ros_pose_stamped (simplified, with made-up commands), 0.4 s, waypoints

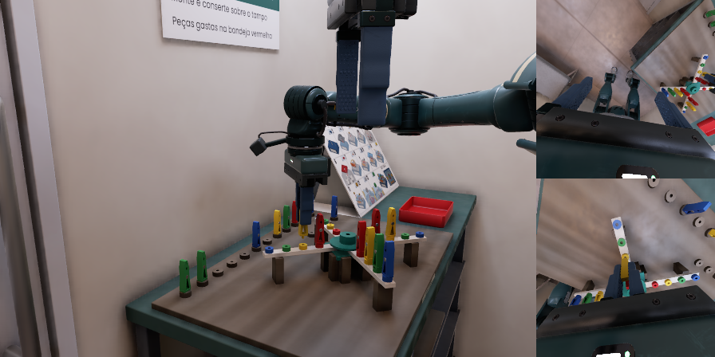R 439 -320 136, 1 -1 -100, 25 -97 1, 11. L 416 34 362, 0 0 -100, 0 -100 0, 110. Base. Camera 492 433 387, 2 -97 -23, -100 -1 -1
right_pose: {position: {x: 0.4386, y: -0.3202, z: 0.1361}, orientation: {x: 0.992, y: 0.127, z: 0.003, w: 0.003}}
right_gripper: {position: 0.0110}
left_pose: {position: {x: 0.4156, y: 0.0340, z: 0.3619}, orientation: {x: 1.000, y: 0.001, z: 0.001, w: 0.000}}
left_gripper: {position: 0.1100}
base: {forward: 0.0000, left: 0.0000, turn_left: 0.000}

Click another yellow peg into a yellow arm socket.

right_pose: {position: {x: 0.4385, y: -0.3202, z: 0.1240}, orientation: {x: 0.992, y: 0.127, z: 0.002, w: 0.003}}
right_gripper: {position: 0.0000}
